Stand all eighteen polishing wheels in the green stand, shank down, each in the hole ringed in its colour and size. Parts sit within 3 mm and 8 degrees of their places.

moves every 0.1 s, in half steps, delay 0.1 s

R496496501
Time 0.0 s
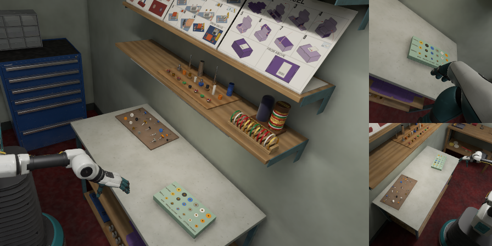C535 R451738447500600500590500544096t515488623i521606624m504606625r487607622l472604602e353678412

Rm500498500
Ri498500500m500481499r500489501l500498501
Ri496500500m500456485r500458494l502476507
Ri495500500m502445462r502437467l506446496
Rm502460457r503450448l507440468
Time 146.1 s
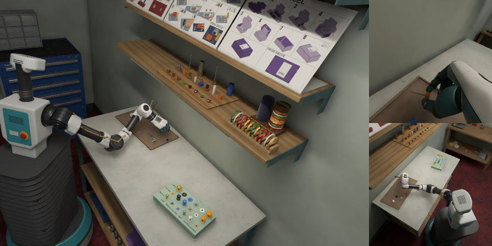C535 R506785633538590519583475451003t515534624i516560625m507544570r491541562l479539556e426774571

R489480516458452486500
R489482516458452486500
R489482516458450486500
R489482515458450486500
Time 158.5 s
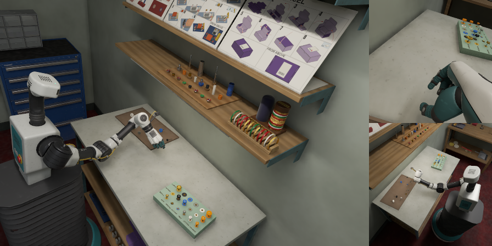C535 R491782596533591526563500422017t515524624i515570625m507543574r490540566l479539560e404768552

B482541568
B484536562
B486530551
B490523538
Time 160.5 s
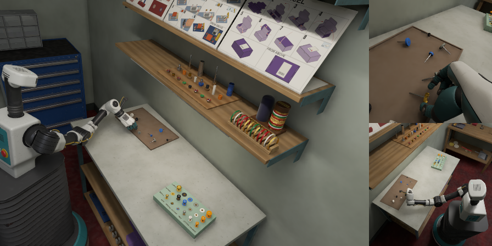C535 R448793640526591533579500439017t515524624i515570625m507543574r490540566l479539560e377767571

hold
hold
Rt500504500i500495500
hold
Rt500504500i500495500
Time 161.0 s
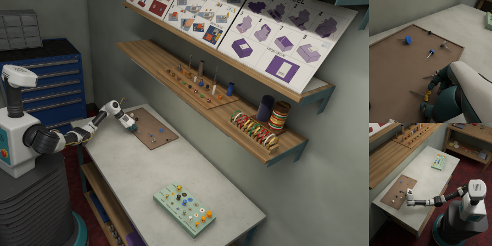C535 R448794640526591533580500439014t515526624i515567625m507543574r490540566l479539560e377767571

Rt499504500i500495500
Ri500495500
Rt500504500i501494500
Rt501502499i501496499
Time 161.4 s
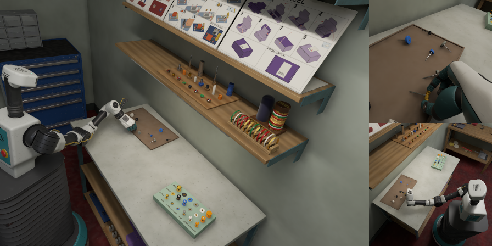C535 R448794640526591533580500439009t515529624i515563626m507543574r490540566l479539560e377767571

Rt501506498i501493497m500500497r500500498l500500498
R498494498t501507498r500500497l501500497
R504478491498500500500t501509498i501493498m500500497
R514460477494498501500m500500497r500500497l501501498
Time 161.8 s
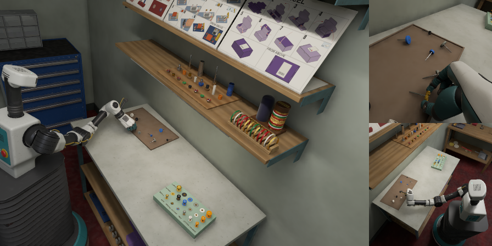C535 R448794640526591533580500439008t515529624i516561625m507543572r490540564l479539558e377767571

R540450443485496505500m500500497r500500497l500500498
R561454410475494507500m500500497l500500498
R576462389469492510500m500500497r500501497l500500498
R575470385467492511500
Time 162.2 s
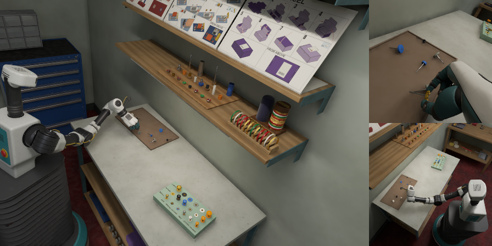C535 R457786627521595523581496442008t515530624i516562625m507544568r491540560l479540555e385769567

R575472385465492511500m500501498l500501498
R574474383465492511500
R572478381468492513500r499501499
R572480379468492513500
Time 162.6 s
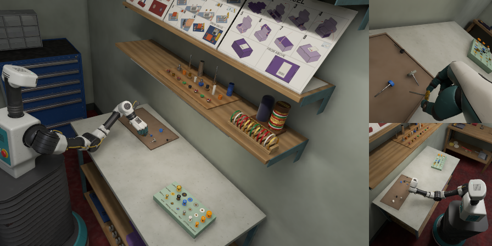C535 R472781604513599502585490449008t515530624i516562625m507545565r491541558l479541553e398771560

R572482379468492513500
R569482378468492513500
R565484379468494515500
R565484379468494515500
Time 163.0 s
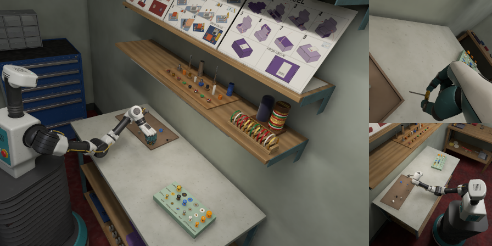C535 R486779579504598481589488456008t515530624i516562625m507545565r490542558l478541553e412771549

R565486375468494515500
R562488373470492514500
R560490374470492514500
R560490374470494514500
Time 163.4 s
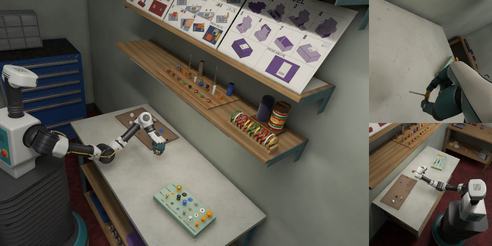C535 R498777554495592462592489463008t515530624i516562625m507545565r490542558l478541553e423769536

R558492372468494515500
R556492372468494515500
R554496371471494516500
R553496369471494516500
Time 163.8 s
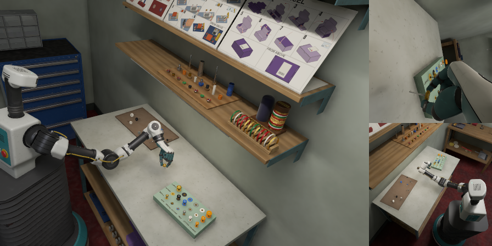C535 R509776532489583445594491468008t515530624i516562625m507545565r490542558l478541553e429767526

R551500369471494516500
R548504374473494516500
R537510399478494513500
R524512428483496507500
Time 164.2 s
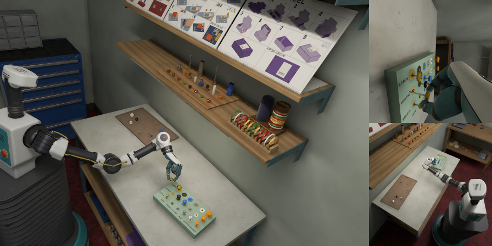C535 R520776503481567428596498473008t515530624i516562625m507545565r490542558l478541553e435761513

R509508464
R501500485
R498496498500498500500
hold
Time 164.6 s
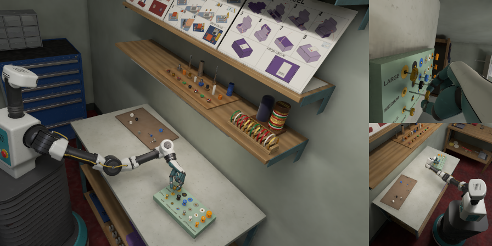C535 R523778496481563425597499474008t515530624i516562625m507545565r490542558l478541553e435761511

hold
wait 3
R494496501
hold
hold
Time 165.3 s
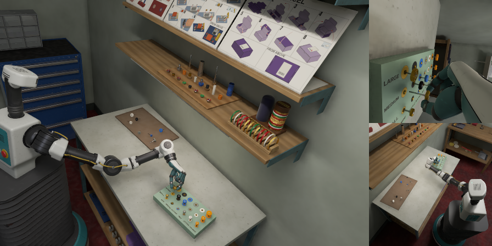C535 R523778497481563424597499475008t515530624i516562625m507545565r490542558l478541553e435761511

hold
R496496499500500498500
R492498500499500496500
R488502502497500495500
R488504502496500493500
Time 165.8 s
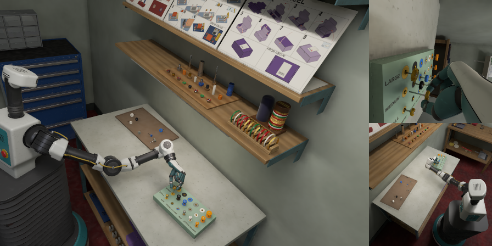C535 R522778497482563424597497475008t515530624i516562625m507545565r490542558l478541553e435763510

R490504502
R494502499
R496502499
R498504498
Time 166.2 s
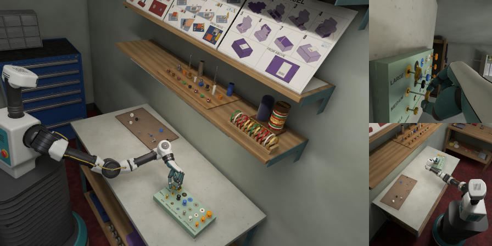C535 R521780497484562423597494475008t515530624i516562625m507545565r490542558l478541553e434765509

R498504498
R496504499t502508498m500500499
R496504499
R496506499
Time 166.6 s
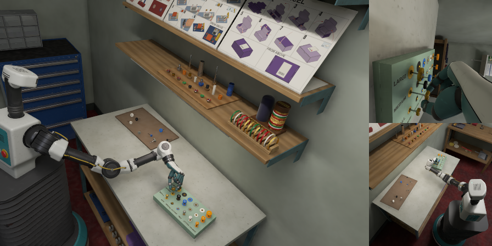C535 R522781497483562423597495475008t516530624i516562625m507545565r490542558l478541553e433765509

R498508498
R496508499
R496508499
R496508499
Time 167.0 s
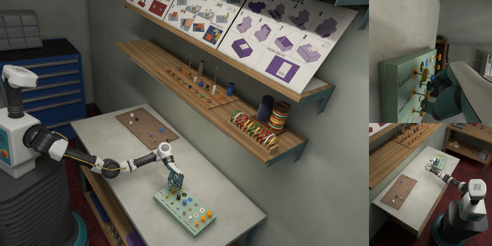C535 R521784497483562423597495475008t516530624i516562625m507545565r490542558l478541553e433766509

R498506498
R496502501
R496498501
hold
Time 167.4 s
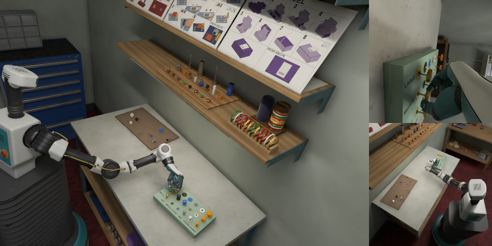C535 R522785497483562423597495475008t516530624i516562625m507545565r490542558l478541553e433766509

hold
Rt500505499i500496499
R498494498t500501500i500499500
Rt500498500i500502500
R496488499t500496500i500504500
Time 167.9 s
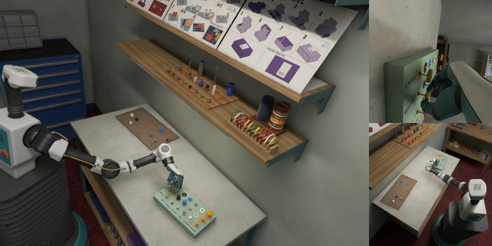C535 R522785497483562423597495475009t516529624i515562626m507545565r490542558l478541553e433766510

R493474506502500500500t500494500i500507500m500500502r500500501l500500501
R489460518507496503500t500496500m500499505r500499504l500499504
R479462557522488506500m500500504r500499504
R468474596537482511500m499500506r500500504l500500503
